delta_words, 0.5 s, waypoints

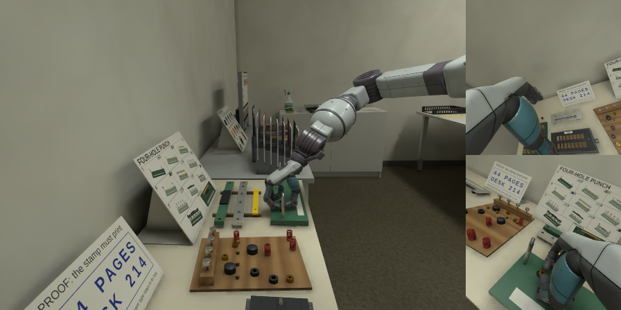R 147 452 927, 0 98 -20, -100 -1 -6, 2, tips 24 41 134, 27 72 136, 9 56 79. L 111 -110 402, 0 100 0, 98 0 20, 119, tips 22 14 152, 30 -130 154, 6 -130 154. Camera 479, -1 26 96, 100 4 0

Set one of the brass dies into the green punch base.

R left 1 down 3 near 2 tipaway 11 tipleft 1 close 2t501509496i502491495m500500500 L right 0
